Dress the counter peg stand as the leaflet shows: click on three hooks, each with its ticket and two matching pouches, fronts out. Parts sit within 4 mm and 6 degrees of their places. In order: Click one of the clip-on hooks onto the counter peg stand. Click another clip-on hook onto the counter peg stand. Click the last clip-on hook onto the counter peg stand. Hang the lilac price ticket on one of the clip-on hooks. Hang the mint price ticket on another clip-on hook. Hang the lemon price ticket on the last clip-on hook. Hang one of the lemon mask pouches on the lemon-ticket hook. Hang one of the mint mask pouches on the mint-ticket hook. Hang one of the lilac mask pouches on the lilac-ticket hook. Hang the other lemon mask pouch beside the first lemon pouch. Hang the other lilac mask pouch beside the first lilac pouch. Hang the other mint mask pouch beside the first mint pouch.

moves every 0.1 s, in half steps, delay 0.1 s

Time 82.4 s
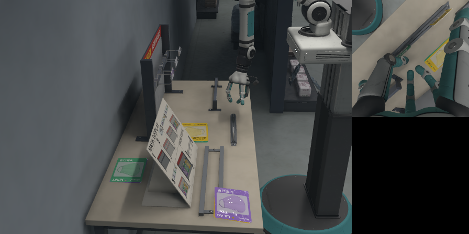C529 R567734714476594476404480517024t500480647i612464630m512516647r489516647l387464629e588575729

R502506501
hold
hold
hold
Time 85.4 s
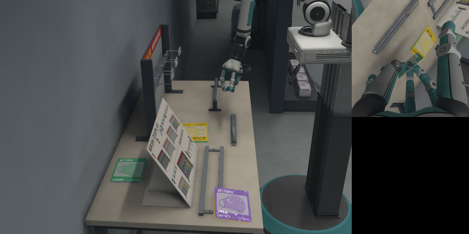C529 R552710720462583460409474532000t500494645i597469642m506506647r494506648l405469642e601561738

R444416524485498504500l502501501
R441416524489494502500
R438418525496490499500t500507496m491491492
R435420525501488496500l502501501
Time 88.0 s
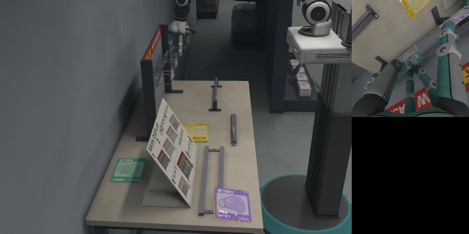C529 R496672740486599490402487513000t500494645i597469642m506506647r494506648l409471645e594567733

R498510499
R502502501
R500500503
R500506503
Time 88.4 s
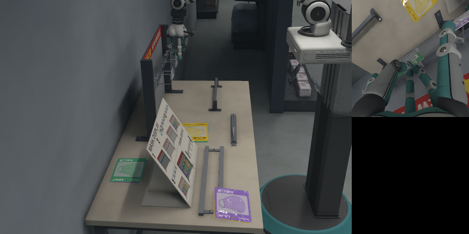C529 R495675740489599491401490512000t500494645i597469642m506506647r494506648l409471645e593569733

R502512501m490491492r508492494l501500500
R501508498
R502504497497500500500
R503506502484500501500m490490492r508491493
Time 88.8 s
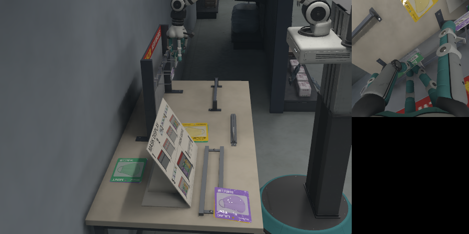C529 R494677740489599490401490512000t500494645i597469642m506507647r494506648l411471645e592570733

R505510511473500503500
R505506511478500504500
hold
R503498500
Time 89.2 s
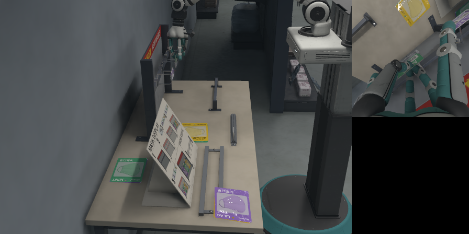C529 R495678741488596477401491514000t500494645i597469642m506507647r494506648l411471645e592571737

hold
hold
hold
R503502500506500499500m491490491r509491492
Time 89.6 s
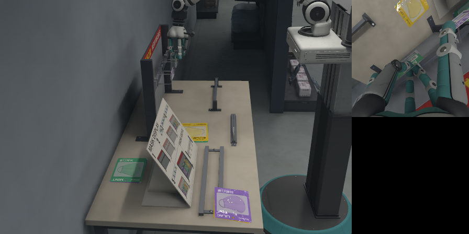C529 R495678740488596477401491513000t500494645i597469642m506507647r494506648l411471645e592571737

R503506500508500499500
R503504500506500499500
R504502501
hold
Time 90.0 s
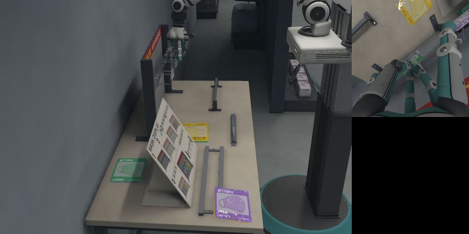C529 R495680740488597481401491513000t500494645i597469642m506506647r494506647l411471645e591571736

hold
hold
R502498501t500503498i501500499m495495496r505495496
Rt500500501i501500500m500499500r500499500
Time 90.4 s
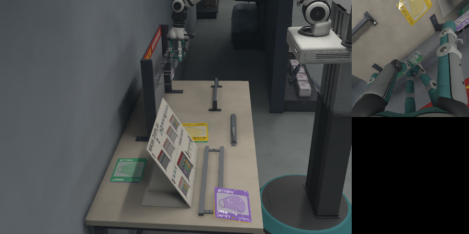C529 R495680740488597481401491513000t500494645i597469642m506507647r494506647l411471645e591571736

Rt500499500i501500500m500501500r500501500
Rm500501500r500501500
Rt500499499m500501499r500501499
Ri501499499r499501499l498500499
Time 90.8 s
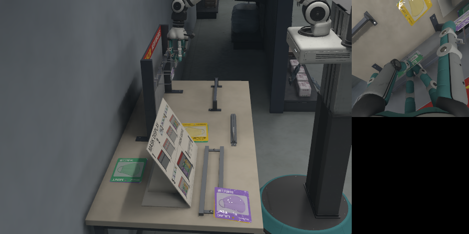C529 R495680740488597481401491513004t500492646i596469643m507508647r493508648l410471645e591571736

Rt500495499i503499498m502503499r497504499l497499499
Rt500491501i509497493m504506500r496507500l488496493
Rt500490501i508497494m505508500r496508500l487496492
Rt500493501i512496491m503506500l487496491
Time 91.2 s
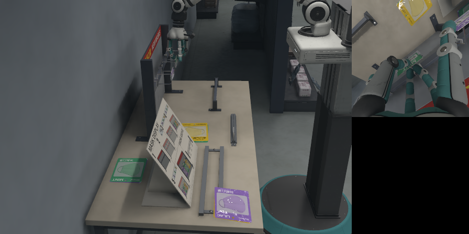C529 R495680740488597481401491513018t500483646i599468640m510513646r490514647l401468640e591571736

Rl489496491
Ri507498494l491497493
Ri504499497
Ri504499497l496499497
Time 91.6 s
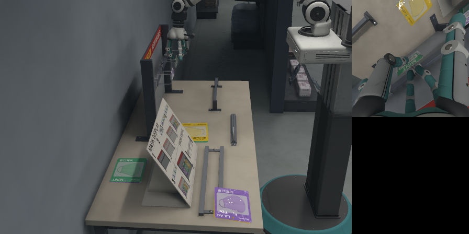C529 R495680740488597481401491513024t500480646i606466635m512516646r488517647l389464630e591571736

R503488502
R503472502i504499496
R503454500i504498496
R503444500
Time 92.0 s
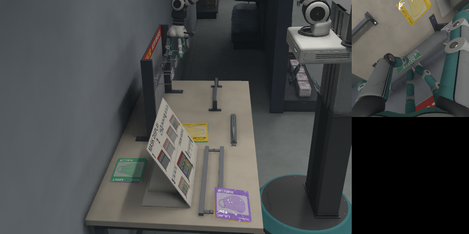C529 R495675740488597481401491513024t500480646i611464631m512516646r488517647l387464629e593569736

R502452501i502499498
R503476502
hold
hold
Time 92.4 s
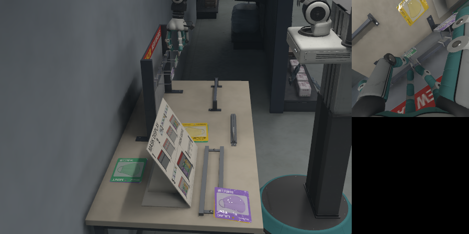C529 R495669740488597481401491513024t500480646i613463629m512516646r488517647l387464629e595567736

R502498501
hold
hold
R507474497502500501500
R513452489504500501500
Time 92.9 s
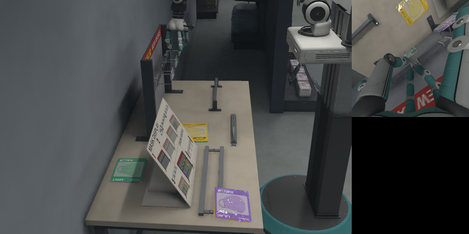C529 R495665740488598481401490513024t500480646i613463629m512516646r488517647l387464629e595566735

R533446467506500502500
R555460448507500500500
R567484430509500501500
R574512425510500500500
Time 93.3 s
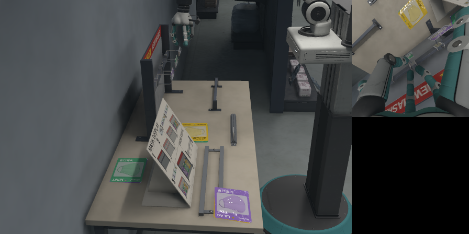C529 R507660728487598487401488513024t500480646i613463629m512516646r488517647l387464629e606555729

R575532423510500500500
R572542426512500501500
R571548428512500501500
R570552430512500501500
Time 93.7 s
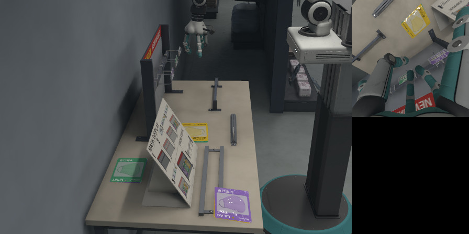C529 R520668713486599495402487512024t500480646i613463629m512516646r488517647l387464629e614549721

R568556433512500501500
R565560433512500501500
R564564435513500502500
R563566437513500502500
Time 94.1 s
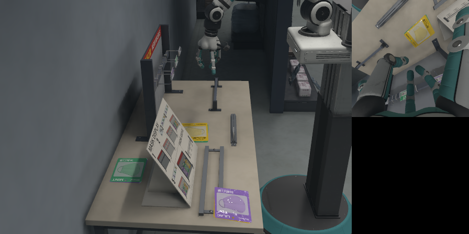C529 R534682699485599505402484511024t500480646i613463629m512516646r488517647l387464629e615549713

R562570438512498501500
R559572442512500501500
R558576443512500501500
R557578445512500501500
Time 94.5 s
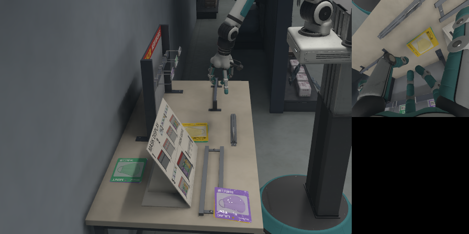C529 R548700684484597516402483508024t500480646i613463629m512516646r488517647l387464629e612554701

R555582448512500501500
R549584452510500503500
R546588457509500501500
R541590463509500501500
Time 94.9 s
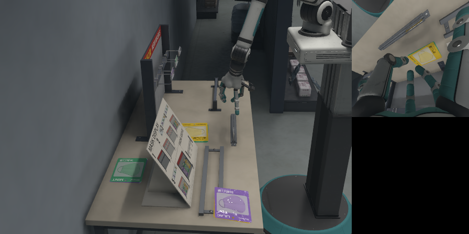C529 R557716675483596523402481507024t500480646i613463629m512516646r488517647l387464629e606566687

R530584472506500502500
R521574481504500501500
R511558491
R507544497502500501500
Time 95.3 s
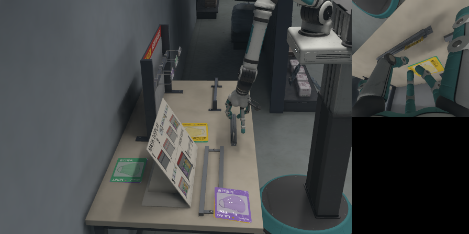C529 R561733670483595528402480506024t500480646i613463629m512516646r488517647l387464629e602579676

R504522501
hold
R503498502
hold
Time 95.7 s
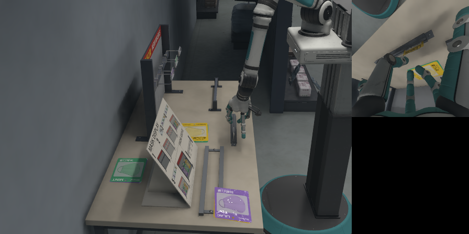C529 R562736670482594528402480506024t500480646i613463629m512516646r488517647l387464629e601581675

hold
R500498503
hold
hold
hold
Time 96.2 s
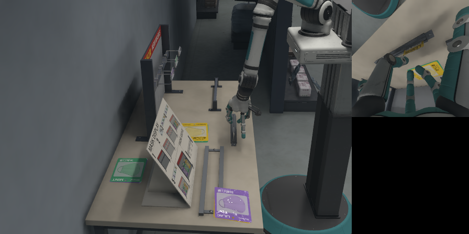C529 R562736670482594528402480506024t500480646i613463629m512516646r488517647l387464629e601581675

R502522501t500503500m498498500r502497500
R503546500t500505500m497496500r503495500
R503554500499498502500
R500548500t500505500m497496500r504495499
R502540501t500505500m497496500r504495499
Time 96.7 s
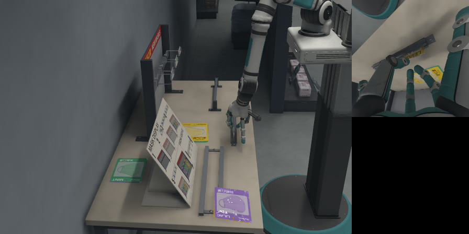C529 R562746670482594528402480505015t500485646i613463629m509513647r491513647l387464629e597591672

R503530502t500505500m497496500
R502514501t500505500m497496500r503496500
Rt500505500m497495500r503496500
Rt500505500m496495500r504495501
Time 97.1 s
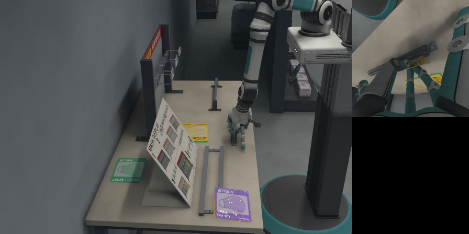C529 R561751669482594527402479505005t500491647i613463629m507509647r493508647l387464629e596594671

Rt500502500m495494501r504495502
Rt500504497i499501501m496496496r504496496l501500501
Rt500508494i494502505m494493492r506493492l504501503
R502496504t500511492m492492490r508492489l507502506
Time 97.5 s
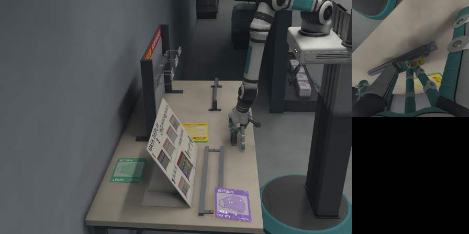C529 R561751669482594527402479505000t500493646i611464631m506507648r494506649l389464631e596594671

R502476504t500510494i494502505r507492492
R502452504t500508495i494502505m493491493l506502505
R499428509500498500500t500507496i494502505l506502505
R494412518i494502504l506502505
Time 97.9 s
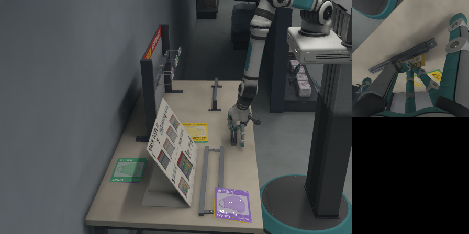C529 R561745670481594527402479505000t500495645i604466636m506507647r494507647l395466636e599586674

R486404529502498501500i494502504l506502504
R481404540i493502504l503501502
R477408550i493502504
R472412556502502501500i493502504l503501502
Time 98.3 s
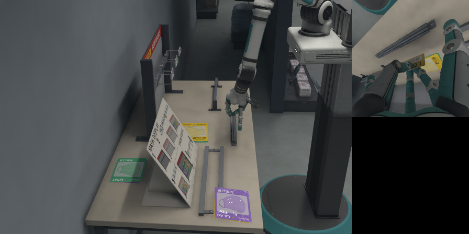C529 R557722678480594527402479503000t500495645i596469642m506507647r494507647l401468640e604569685

R468416561502504501500i494502503
R467418563500504500500
R466422564500504500500
R465424569501506498500
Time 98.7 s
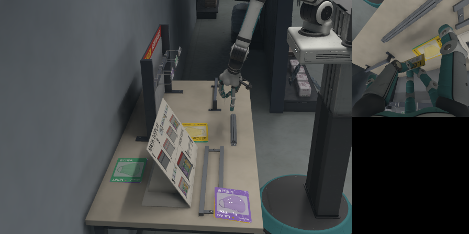C529 R550706689481594527403478506000t500495645i590471645m506507647r494507647l404469642e609558698

R463426572
R462428574500504500500
R462432576500504500500t500508495m492491493r507492494
R461434578500504500500
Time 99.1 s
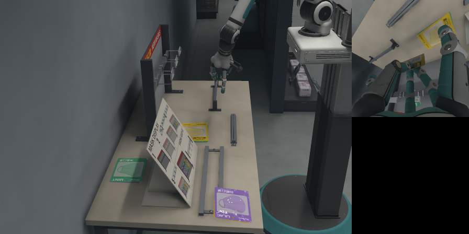C529 R541689707483594528403479509000t500495645i590471645m506507647r494507647l404469642e614551709

R460436577497504500500
R458436578497504500500
R459440581497502500500
R458442583497502500500
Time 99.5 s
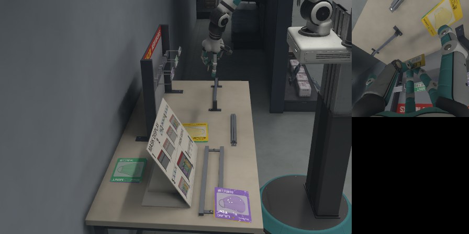C529 R533677721483595526403480512000t500495645i590471645m506508647r494507647l404469642e617548718

R457446585497502500500
R457448585497500500500
R455452586496500502500
R456454589496500502500
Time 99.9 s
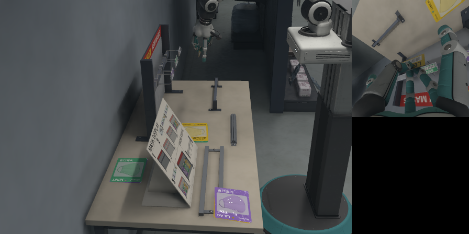C529 R521665742483596523403480513000t500495645i590471645m506508647r494507647l404469642e617548725

R455460591496500502500r506493495
R455466591497498505500
R454472592497498505500
R452482594498498503500m491490492
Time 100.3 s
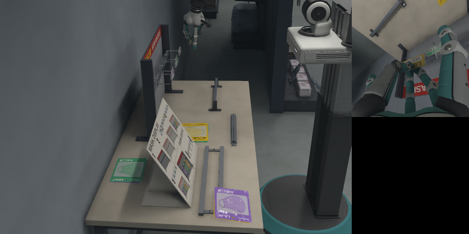C529 R511658761481596519403478513000t500495645i590471645m506508647r494507647l404469642e612551733

R454500592496498502500
R455520586497498500500
R468540565497496498500
R480554542495496497500
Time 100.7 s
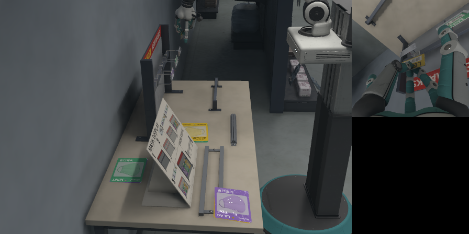C529 R501662779482597516403480511000t500495645i590471645m506508647r494507647l404469642e603560741

R492550521496496495500
R500540507498496496500
R503520500
R503506500
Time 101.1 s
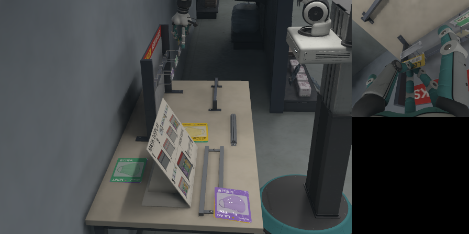C529 R500670781484598513402483509000t500495645i590471645m506508647r494507647l404469642e598566744

hold
hold
hold
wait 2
R506510499501498498500
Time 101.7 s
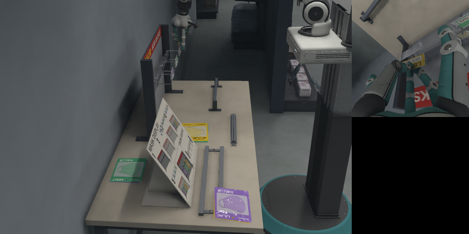C529 R500671781484598513402483509000t500495645i590471645m506508647r494507647l404469642e598566744

R508520499501496498500
R506520499
R502508501502498501500
R499502502
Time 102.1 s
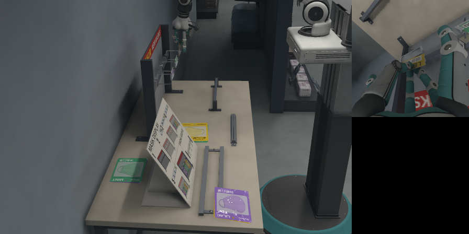C529 R500675781484598514402483507000t500495645i590471645m506508647r494507647l404469642e597567745

R499502502500500500500
R500506500t499508495m491489491r506494495
R502510501
R503508502
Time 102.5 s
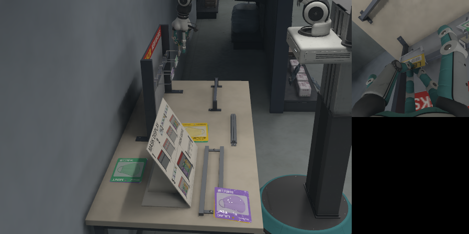C529 R500676781485598514402484507000t500495645i590471645m506507647r494507647l404469642e596568745

R504506505503500500500
R503506500516500499500
R501510491527500497500
R501506491521500498500
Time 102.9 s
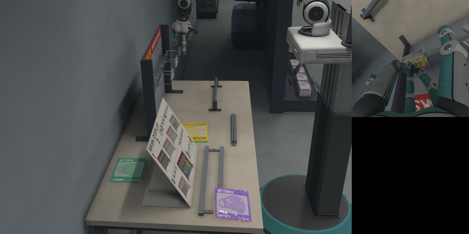C529 R500678781486596526401484505000t500495645i590471645m506508647r494507647l404469642e595568742

hold
hold
hold
R502502501497500500500
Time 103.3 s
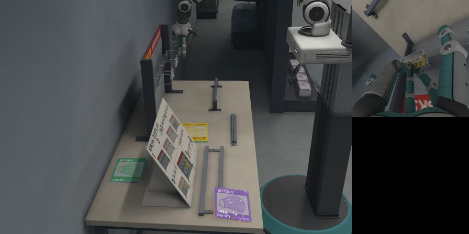C529 R500678781486595527401484505000t500495645i590471645m506508647r494508647l404469642e595568741

R503506500
R504508501497500500500
hold
R503502500t499508495m490489491r506494496
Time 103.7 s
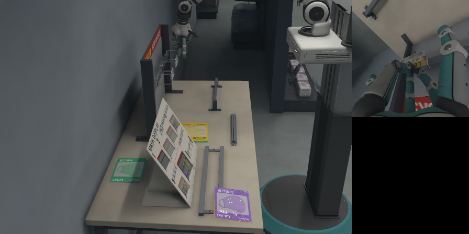C529 R500680781486596526401484505000t500495645i590471645m506508647r493508647l404469642e594569742

Rt499508495
Rt499508495
Rt499507496m492489492r508491493
Rt499505497m494492494r506493495
Rt500502499m498497498r502498498
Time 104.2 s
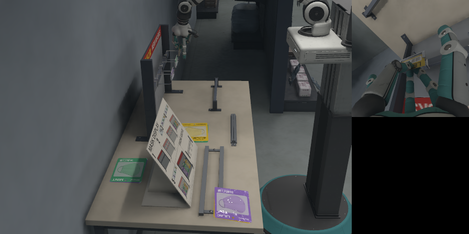C529 R500680781486596526401484505000t500495645i590471645m506508647r494507647l404469642e594569742

Rt500500499m500501500r500501500
Rt500499500r499501500
hold
Rt500499500m500500499r499501500
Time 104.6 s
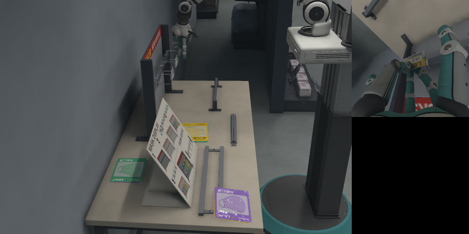C529 R500680781486596526401484505004t500493645i590471645m507509647r492509648l404469642e594569742

Rt500497500m501502500r499502500
Rt500492500i508498496m503505499r497505499l494498496
Rt500488501i513496492m505507500r496507499l491497494
Ri513496492l488496491
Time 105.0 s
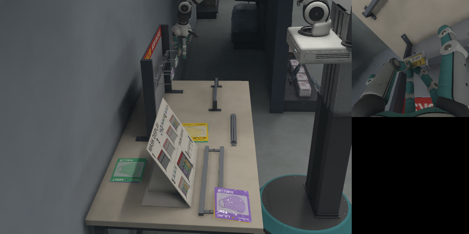C529 R500680781486596526401484505012t500488645i594470643m508512646r491512647l401468641e594569742

Ri513496491l490497492
Ri509497493l492497493
Ri508497493
Rl497499497
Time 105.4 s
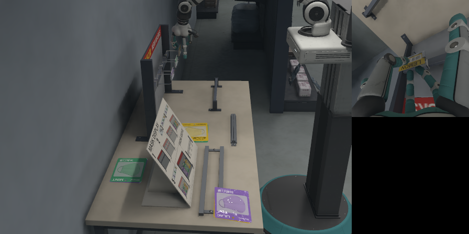C529 R500680781486596526401484505024t500480646i609465632m512517647r488516647l389464631e594569742

R503494502
R503480502
R502462501i501500499l498499498
R503448500l497499497
